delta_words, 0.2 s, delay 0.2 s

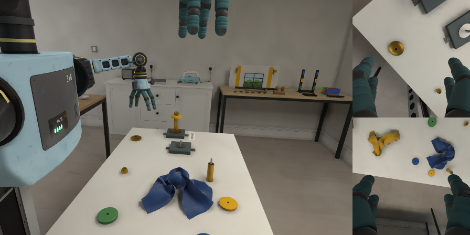R 35 -27 366, 0 100 0, -8 0 100, 112, tips 19 -66 131, 19 66 131, -19 66 131, -19 -66 131. L -160 288 1013, 5 100 -8, 77 -9 -63, 112, tips 19 66 131, 19 -66 131, -19 -66 131, -19 66 131. Base. Camera 475, 1 32 95, 100 -3 0

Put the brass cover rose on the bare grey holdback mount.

R right 0 tipaway 0 L left 38 away 20 tipaway 4 ccw 5 tipleft 3
